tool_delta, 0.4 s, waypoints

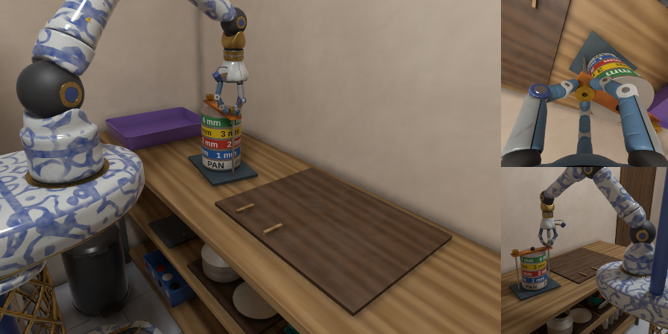R -44 307 1041, 0 100 1, -54 0 84, 23, tips 0 -18 145, 17 8 146, -19 12 146. Base. Camera 553, 1 43 90, 100 -3 0

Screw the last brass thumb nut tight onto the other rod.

R500501498501500603485t500515492i478490487m522485486 B500500500
